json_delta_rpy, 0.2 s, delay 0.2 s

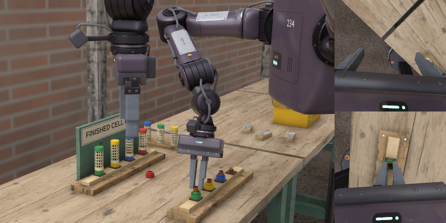R 333 -27 69, 14 26 -95, 89 -45 0, 11. L 539 280 322, 0 0 -100, 0 -100 0, 110. Base. Camera 625 1135 549, -17 -96 -24, -98 17 2

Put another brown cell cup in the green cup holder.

{"right": {"position": {"x": -0.1, "y": 0.6, "z": -0.9}, "grip": 0.07}, "left": {"position": {"x": 0.0, "y": -0.3, "z": 0.1}}}
